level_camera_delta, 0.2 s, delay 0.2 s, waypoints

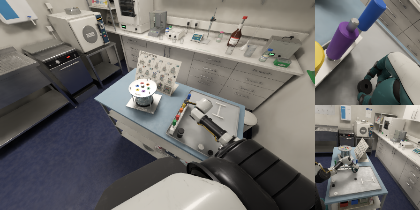R 291 661 485, 0 100 0, 37 0 93, 11, tips 15 30 124, 16 68 125, 6 44 65, -10 41 58, -21 40 53. Base. Head -25 50. Camera 688, 0 77 64, 100 0 0

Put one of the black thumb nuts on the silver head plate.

R470420500500501500489t501510497i501490498m500501497r500501498l500501499 B500500500 E501500
